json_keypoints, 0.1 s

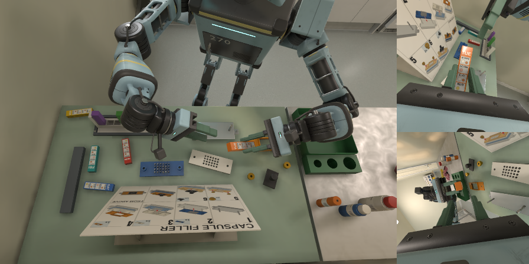R 607 41 250, -24 83 -50, 13 -48 -87, 40. L 578 162 205, 37 -78 -50, -86 -49 13, 25. Base. Camera 849 62 799, -40 -8 -91, -32 94 6
{"right": {"points": [636.4, -59.1, 309.6, 603.2, 55.4, 276.3, 611.1, 26.6, 224.1]}, "left": {"points": [534.3, 255.8, 265.1, 558.8, 151.0, 207.5, 597.8, 172.9, 201.8]}, "base": [0.0, 0.0, 0.000]}

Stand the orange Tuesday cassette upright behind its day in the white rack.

{"right": {"points": [636.6, -59.2, 309.6, 603.5, 55.3, 276.2, 611.4, 26.5, 224.0]}, "left": {"points": [526.6, 223.9, 265.9, 552.2, 118.3, 211.1, 587.3, 137.3, 205.7]}, "base": [0.0, -0.2, 0.000]}
